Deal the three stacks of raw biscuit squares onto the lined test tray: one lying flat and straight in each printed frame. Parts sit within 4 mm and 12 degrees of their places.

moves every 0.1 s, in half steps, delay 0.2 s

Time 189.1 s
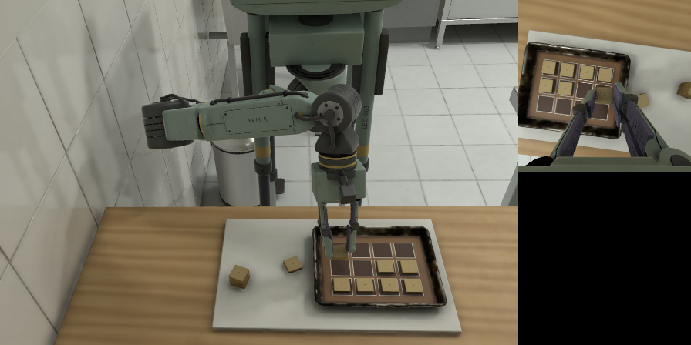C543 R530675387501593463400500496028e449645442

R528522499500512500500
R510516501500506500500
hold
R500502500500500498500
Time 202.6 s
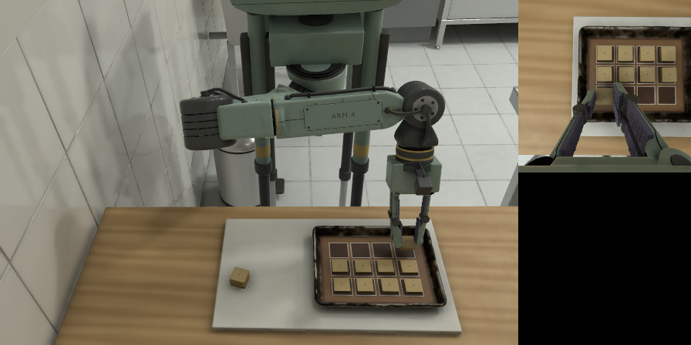C543 R559681396498593462400500504028e470633423

R500512500
hold
hold
hold
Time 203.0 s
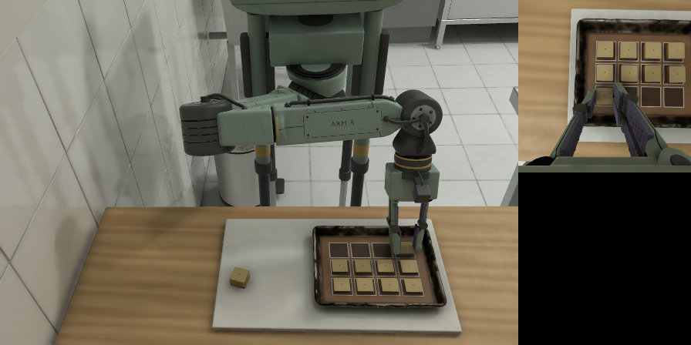C543 R559685396498593462400500504028e470634423

R500500500500500500503
hold
R500490500e501490506
R500470500
R484458498500504500500
R455460492500510500500
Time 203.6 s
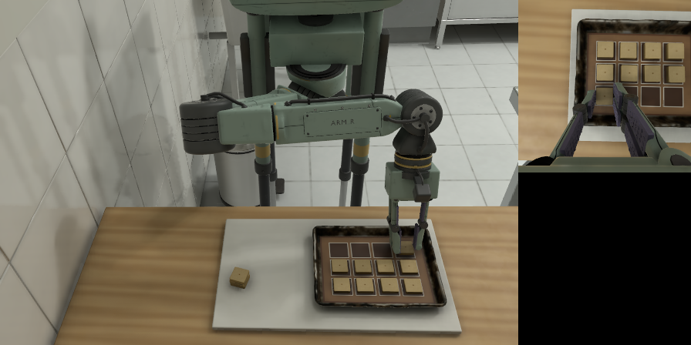C543 R559682396498593462400500504028e470632424

R426468485500512500500e448506545
R402476481502514500500e433518559
R389484479500516500500e428528567
R385492479500516500500e433532571
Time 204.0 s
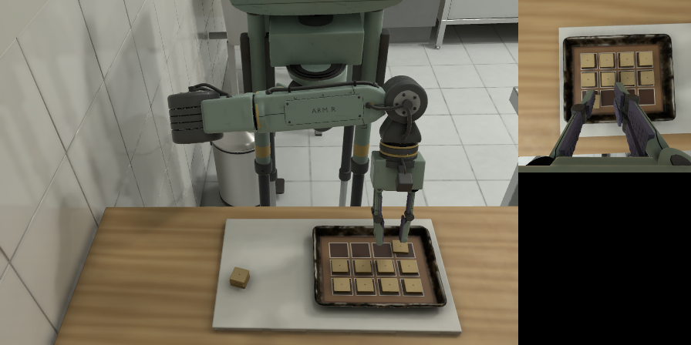C543 R545675393496593463401500512031e460633433

R385494479500514502500e441532570
R385496479500514502500e448532569
R389498479500516502500e455524571
R387500479500516502500e464498584
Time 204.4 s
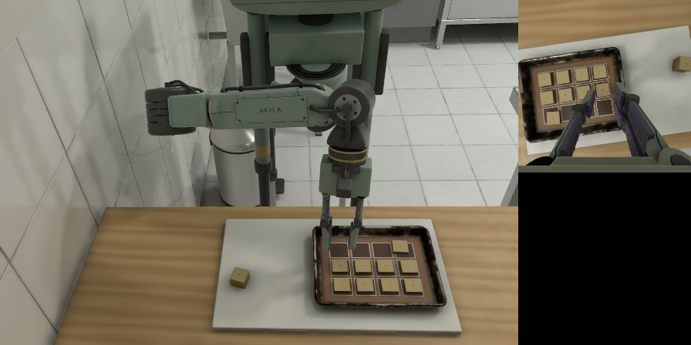C543 R521674389492593464403500522031e447641448

R387502479500514502500e470498581
R383504479500514502500e475512569
R398506480500514500500e479522550
R412508484498514500500
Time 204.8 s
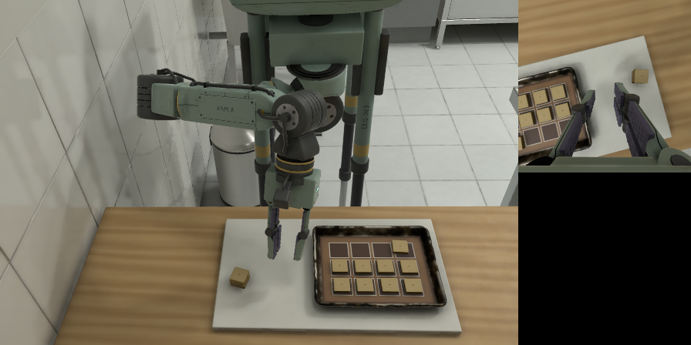C543 R497674384488593465405500533031e440643464

R435512488498512502500
R457514492500510502500
R480510496
R492504499
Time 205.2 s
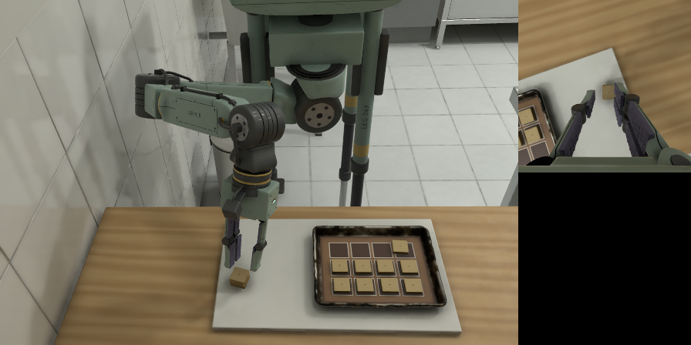C543 R482676382485593466409500541031e438647470

hold
hold
hold
R502514500500492500508
R502526502498484500500
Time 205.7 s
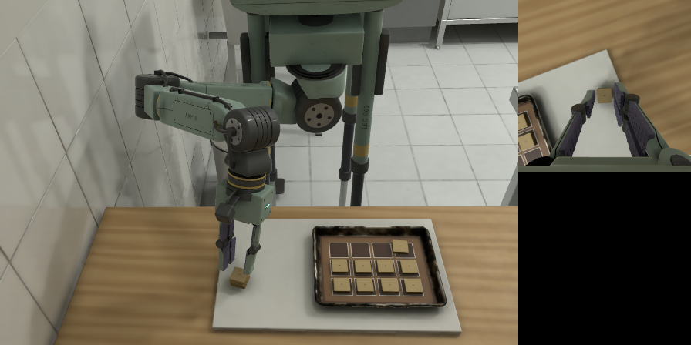C543 R481677382484593466409500541031e438647470

R500528502
R500520500500494500500e497510506
R500512500
R498504500500500500500
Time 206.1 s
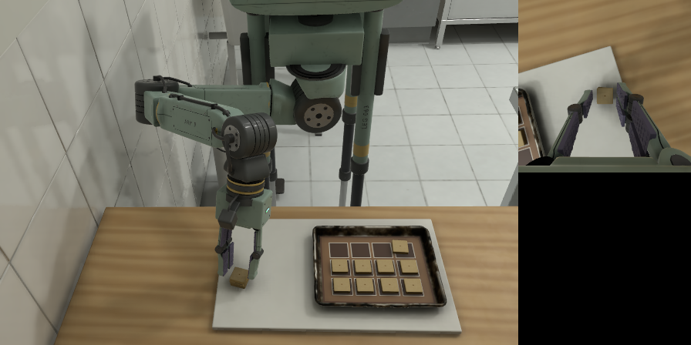C543 R481682382487593465406500534039e436652472

hold
R500500500
R500500500500500500487
hold
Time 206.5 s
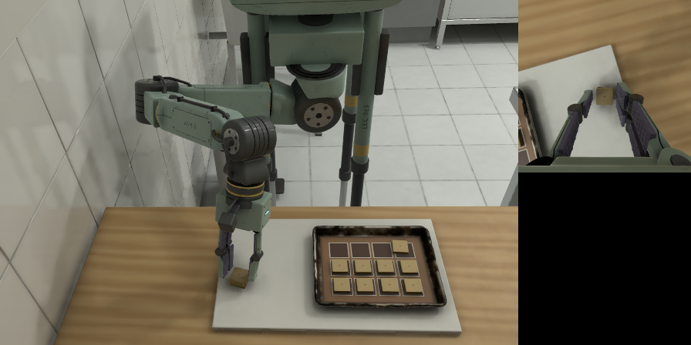C543 R481682382487593465406500534039e436652472

hold
hold
R500498500
R500484500
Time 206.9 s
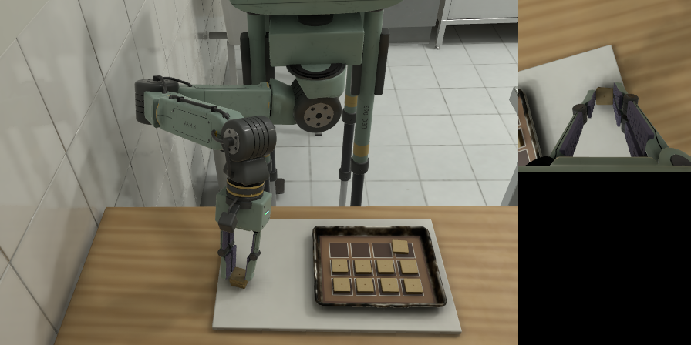C543 R481682382487593465406500534029e436652472

R506470501500500500497
R529468505500496500500
R555474511500492500500e508476481
R580482516500488500500e513472471
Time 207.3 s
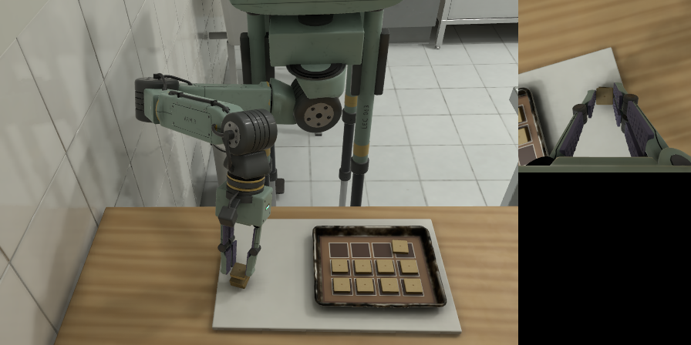C543 R483677382487593464406500533028e437649471

R592488519500488500500e516472462
R598494521500488500500e520474454
R598496521500490500500e523472450
R598498521502490498500e527472447
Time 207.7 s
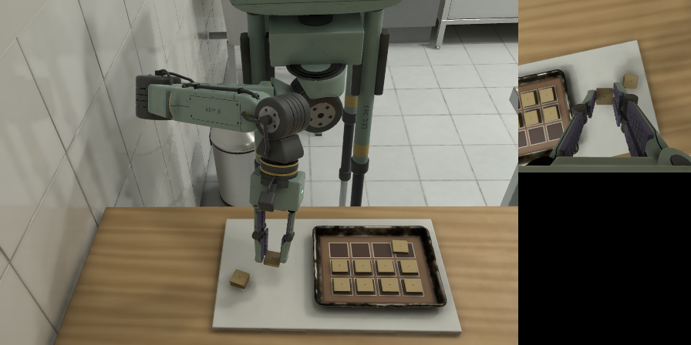C543 R502674386490592463403499525028e440643463

R596502521502488498500e531474445
R598504521500488500500e537470442
R598504521500488500500e540468440
R599508523500488498500e548470439
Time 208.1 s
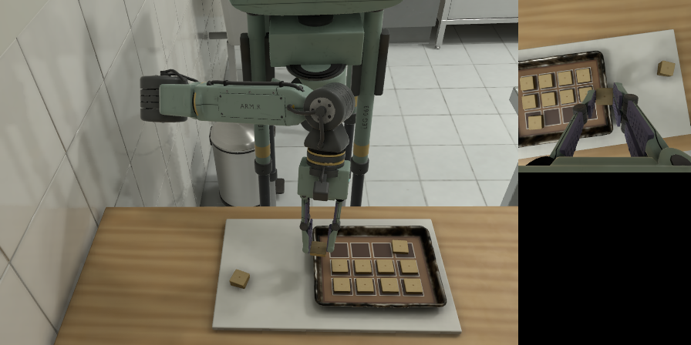C543 R523675390493593463402499518028e447637451

R594512521500490498500e549472441
R582514518500490498500e547490441
R568516514502490500500e540518434
R545518510502492500500e527526449
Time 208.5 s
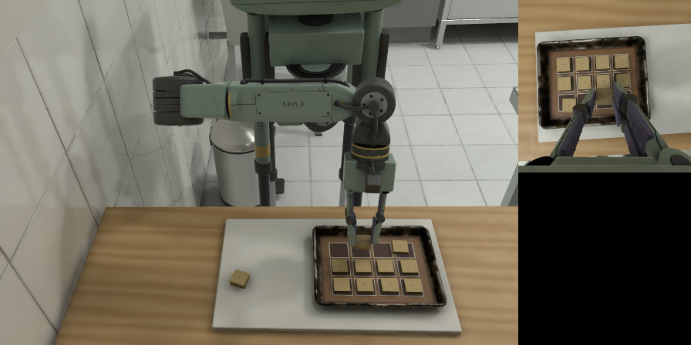C543 R542677395496592462401500510028e457631438

R525516506500494498500
R510510503
hold
hold
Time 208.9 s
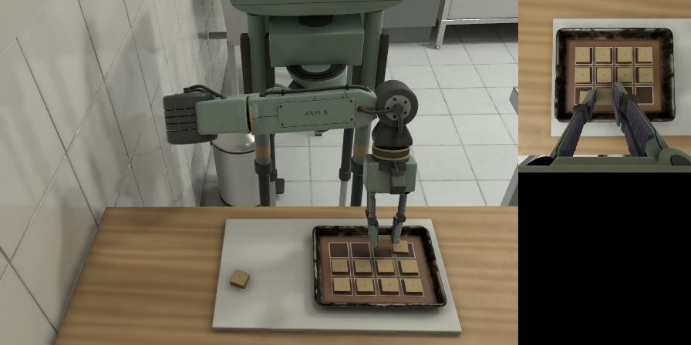C543 R549680396498593462400500506028e461635431

hold
R498510500500498500500
R498520500
R500524500500498500500
R500520500
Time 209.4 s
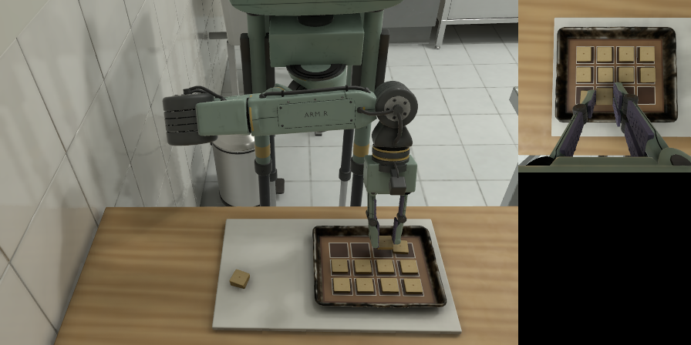C543 R549681396498593462400500505028e461636431

R500512500
hold
hold
R500502500500500500503
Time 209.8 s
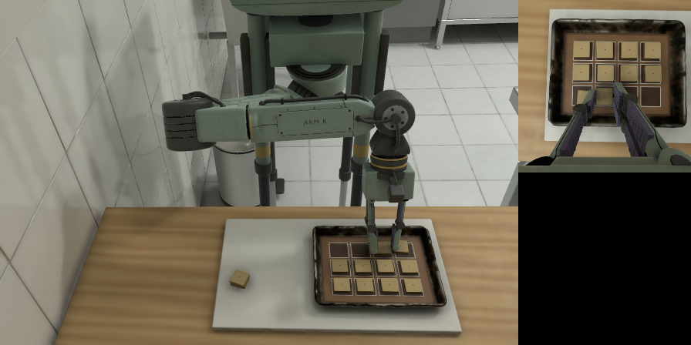C543 R549685396499593462400500504028e460637431

hold
R500492500
R500474500
R486460497500502502500
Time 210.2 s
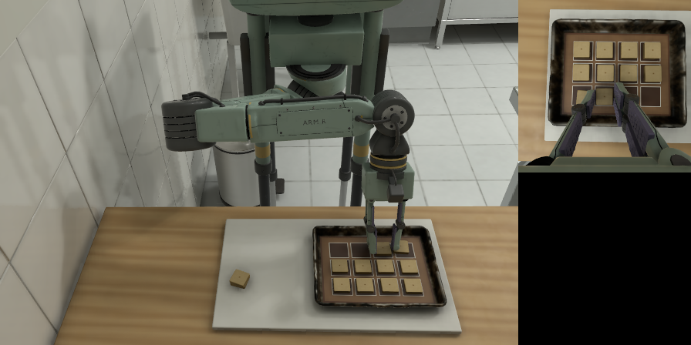C543 R549684396499593462400501504032e460637431

R461462492500508502500e479490528
R434472484500512500500e460502546
R416480480500512500500e449516557
R406486479500510500500e448530561
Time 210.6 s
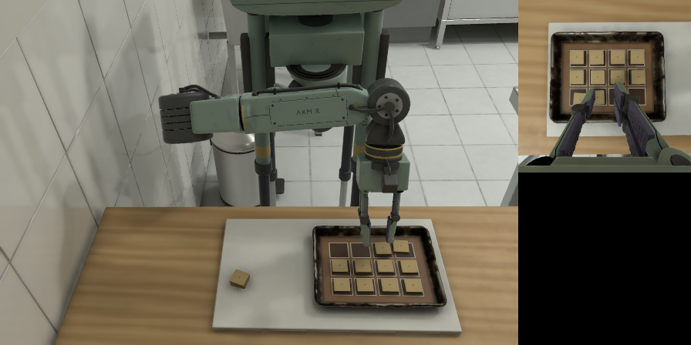C543 R541677394496593462400500509031e456636436

R402492479500512500500e452532561
R402496479500512500500e456530563
R402498479500512502500
R404500479500512502500e468510567
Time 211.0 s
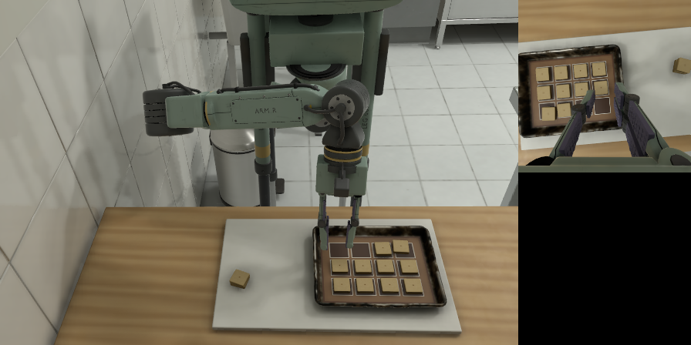C543 R521674390494593463402501517032e445643450

R402500479500512502500e475492575
R402502479500512502500e478500566
R402506479500512500500e481518552
R410510481500512500500e486522538
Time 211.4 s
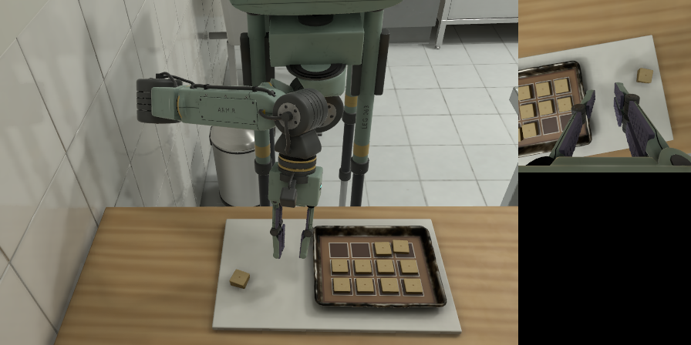C543 R500675386490593464403500525032e440644464

R426510485500510502500e489516529
R447512487498508502500e492514521
R465514491498508500500
R482512496
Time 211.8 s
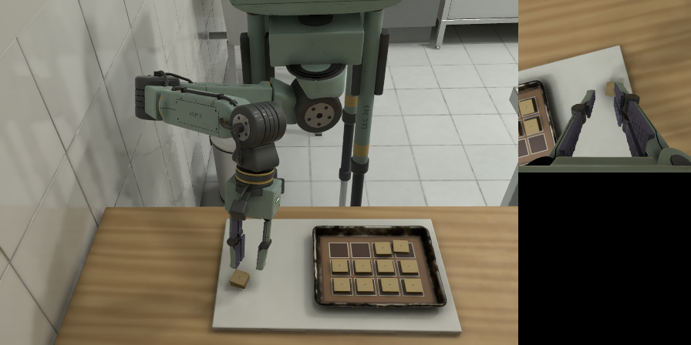C543 R483677382488593465405500533032e437649471

hold
hold
hold
R502512500500508502508
R502524498500516500500
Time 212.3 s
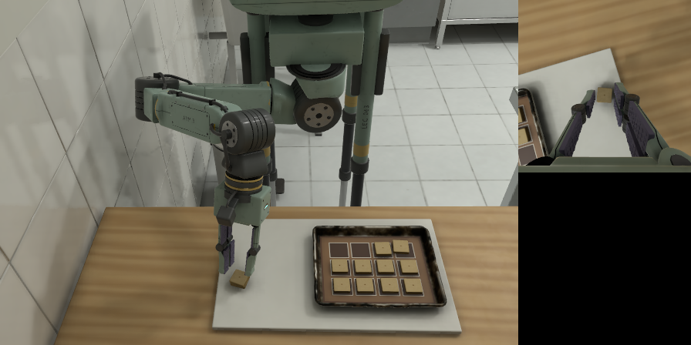C543 R481678382487593465406500534032e437650472

R502526498500512500500
R500522500
R500512500
hold
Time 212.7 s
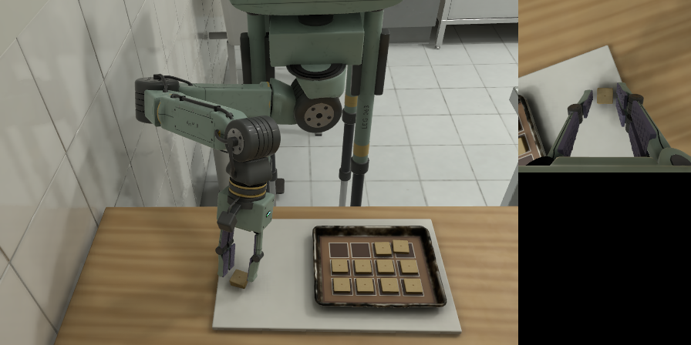C543 R481683382484593466409500541039e437651471

hold
R500500502500500500487
hold
hold
hold
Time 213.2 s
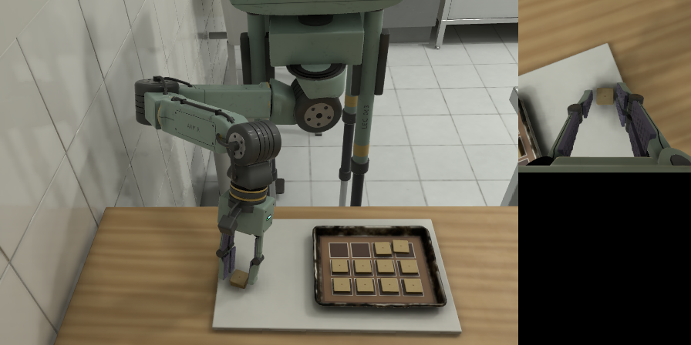C543 R481684382484593466409500541036e437651471

hold
hold
R500498500500500500497
R500486498
R504472500
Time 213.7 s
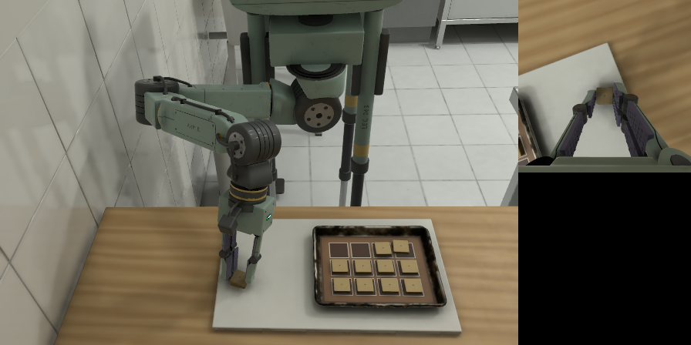C543 R481684382484593466409500541028e437651471

R527466507500494500500e509472491
R553468513500488500500
R576478521500484500500
R591486523500484500500
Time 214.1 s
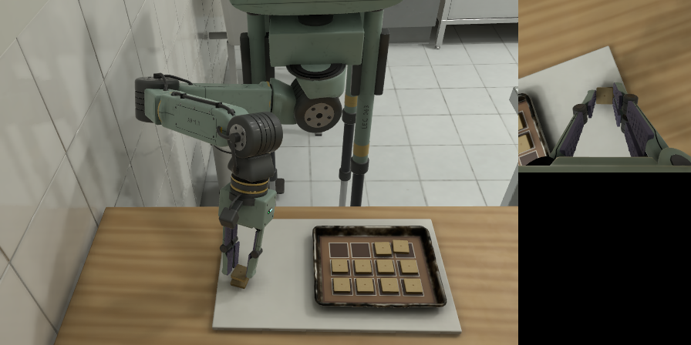C543 R485678383485593465408500539028e438647469

R597492525500484500500e518474460
R599496527502484500500e522470456
R599500529502484498500e524474453
R599502527500484498500e529476447
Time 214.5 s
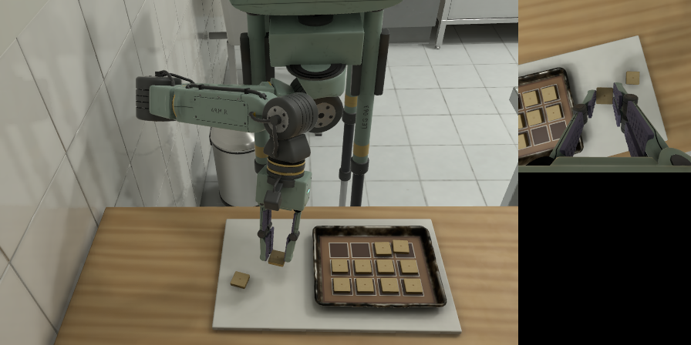C543 R504675388489593464404499528028e442642461

R597506525500484500500e533476443
R595508525500482500500e537476442
R585512522502484498500e531482451
R568514517502486498500
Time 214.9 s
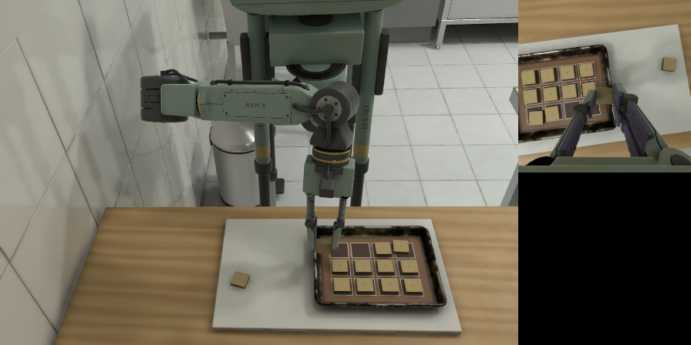C543 R525676393493593463401499516028e448636449

R546518514500488498500
R525516508500492500500
R508510503
hold
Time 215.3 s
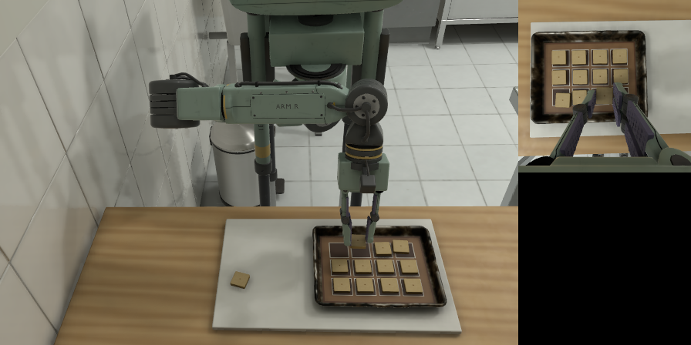C543 R538679397497593462400499507028e453635442

hold
hold
R500510500500496498500
R500520500500492498500
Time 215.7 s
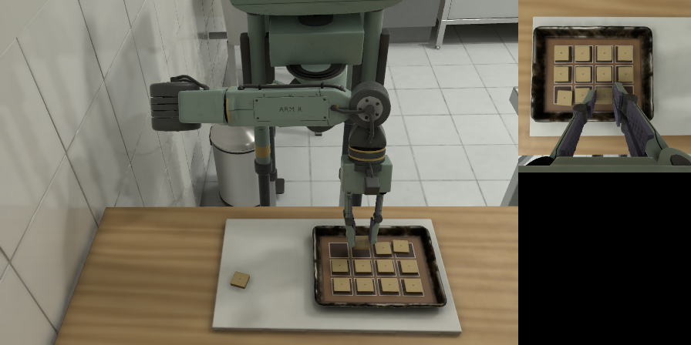C543 R538680397497593463400499506028e453635442

R500524500
R500520500
R500512500
hold
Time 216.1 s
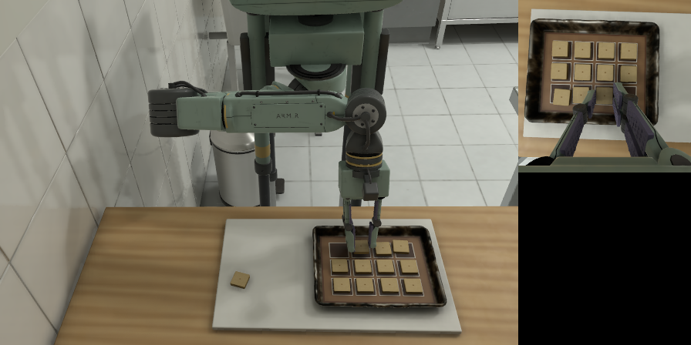C543 R538684397499593463400500503028e452638441

hold
hold
R500500500500500500503
hold
R500490500
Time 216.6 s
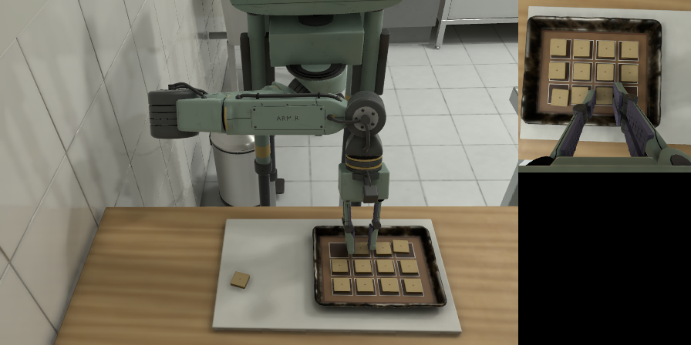C543 R538685397499593463400500503028e452639441

R500470500e503484506
R486460497500504500500e498482516
R459464490502512500500e485494530
R432474481502516500500e472508543
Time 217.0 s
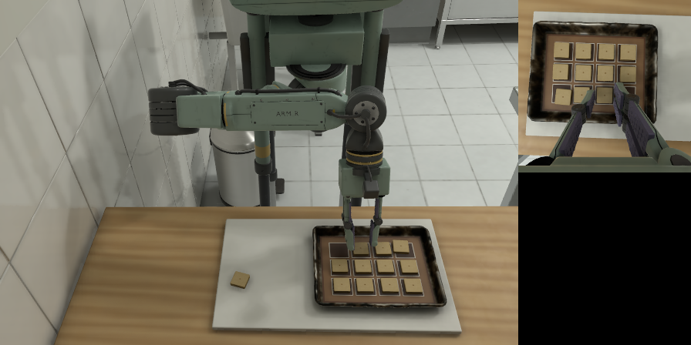C543 R537680397499593463400500503031e452636443

R415484474502518500500e467518549
R407490473502518500500e465524554
R401494473502518500500e467526555
R401498473502518500500e473524551
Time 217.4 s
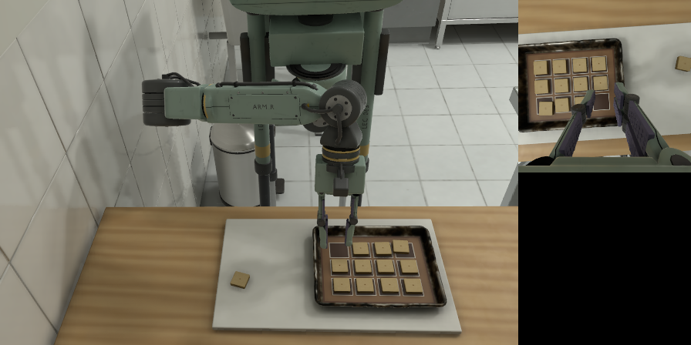C543 R521676392495593465401501516031e445640453

R401500471502518502500e476520547
R401504473502518502500e482516542
R401508473502518502500e484518538
R409510475502518500500e487516531
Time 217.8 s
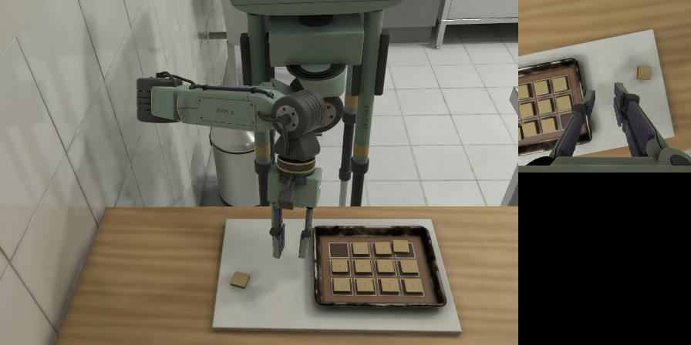C543 R500676386491594467404500528031e440644463

R423514477500516500500
R446516485500514502500
R465518491500510502500
R485512495
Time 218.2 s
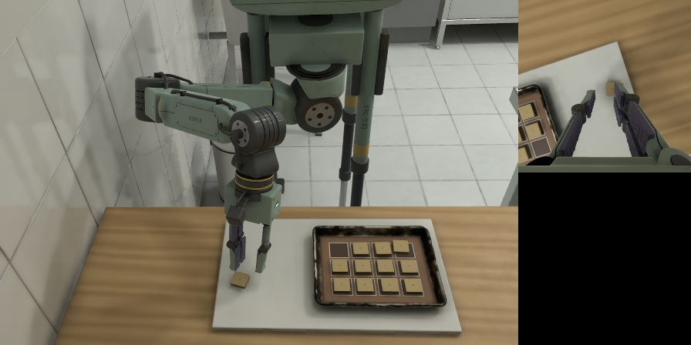C543 R482679382487595470408500540031e438648468

R494506499500502500500
hold
hold
hold
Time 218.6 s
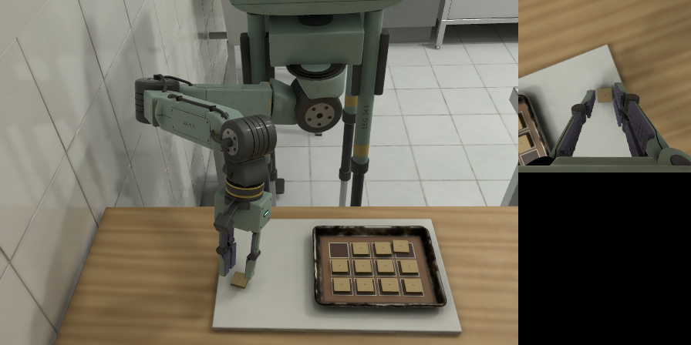C543 R481680382487595470409500542031e437649469

R502512500500492500508
R502524500500484500500
R500526502500488500500
R500520502
R500512500
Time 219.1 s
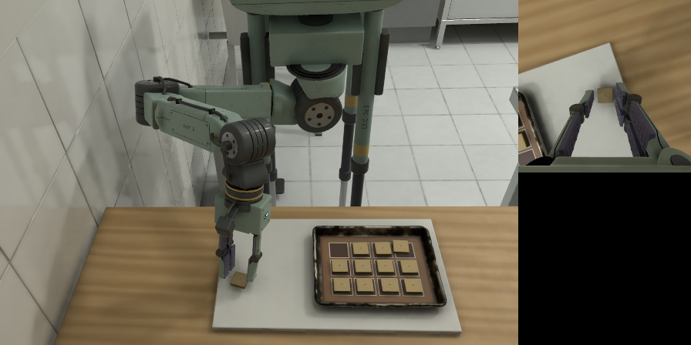C543 R481684382489595470406500535039e436653470

hold
hold
hold
R500500500500498500487
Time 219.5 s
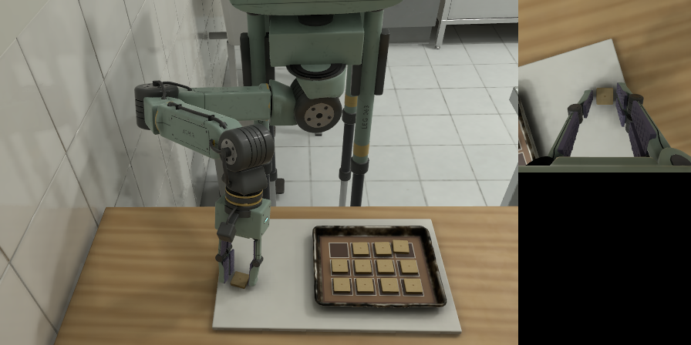C543 R481686382489595469406500535039e436654470

hold
hold
hold
hold
hold
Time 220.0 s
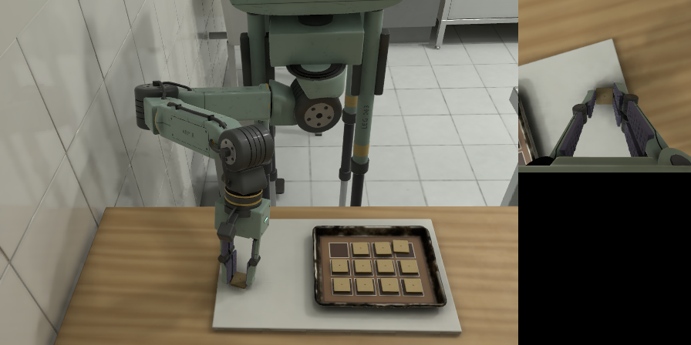C543 R481686382489595469406500534028e436654470

R500492500500500500497
R500478500e504480500
R515464505500498500500
R537458512500492500500
R562464520500486500500
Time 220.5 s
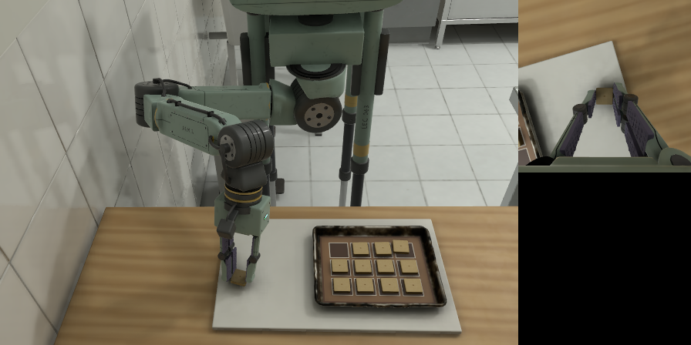C543 R482681382489595469406500533028e437651470

R583474528500484500500e512474477
R598484533500484500500e515472468
R600492533500486500500e518474460
R600500533500484500500e522476456
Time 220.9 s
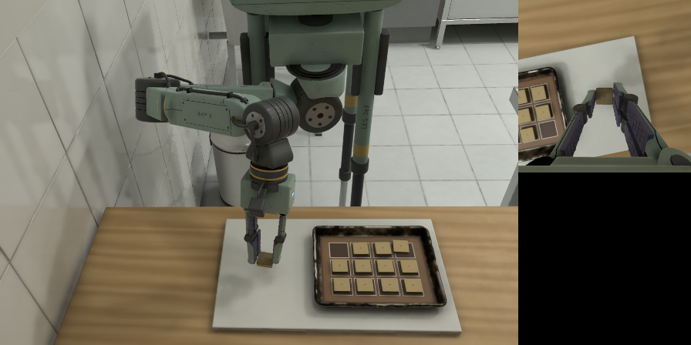C543 R499675388492594468403500523028e439645465

R604506534502484500500e525474449
R591510531502486500500e523480452
R577514527500486498500e522488458
R556518519500488498500e515496468
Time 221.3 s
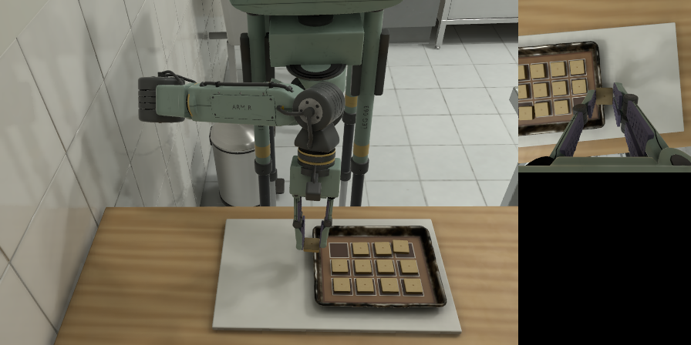C543 R519676394495594468401499513028e444640455

R535520513502490498500e510502479
R517514504
R506508501
R500502500
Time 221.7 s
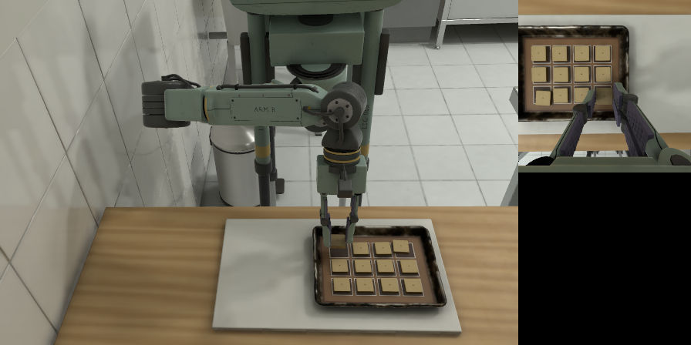C543 R528680397498595468400500506028e447639450

hold
hold
hold
R500510500
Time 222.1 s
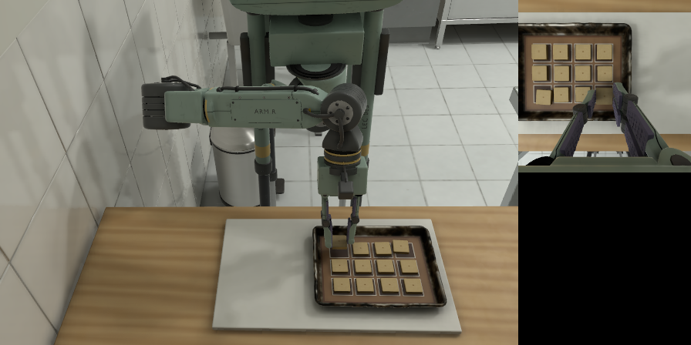C543 R528680397498595468400500506028e447640450

R500520500500498500500
R500524500
R500522500
R500514500
hold
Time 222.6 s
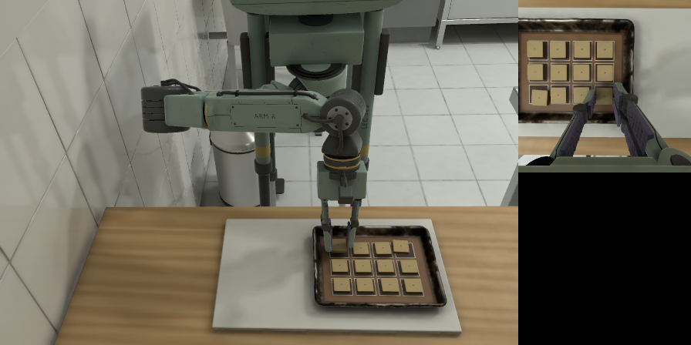C543 R528684397498595468400500505028e446642449

hold
R500500500498500500503
hold
R500488500
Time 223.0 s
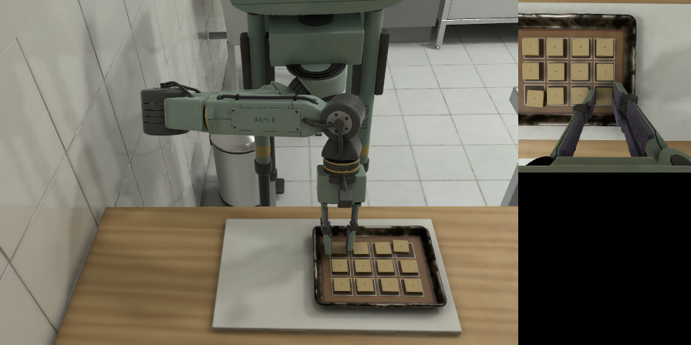C543 R528685397498594467400500505030e446642449

R500468500
R500464500
R500480500
hold
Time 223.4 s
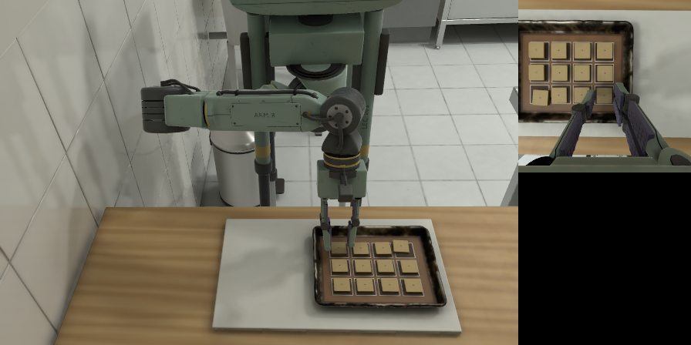C543 R528680397498594467400500505031e446641449

hold
hold
R501478506498500500540e503482510
R499454512496500500540
R500434524494500501540
